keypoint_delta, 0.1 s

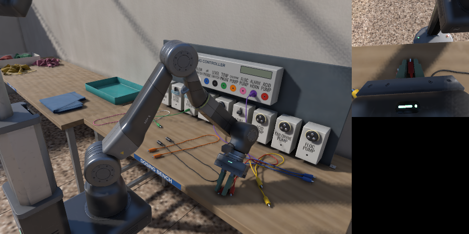R 172 599 656, -39 82 -43, -74 0 67, 18. Base. Camera 615, 1 43 90, 100 -1 0

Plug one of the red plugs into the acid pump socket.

R508500508500501501500501501 B500500500
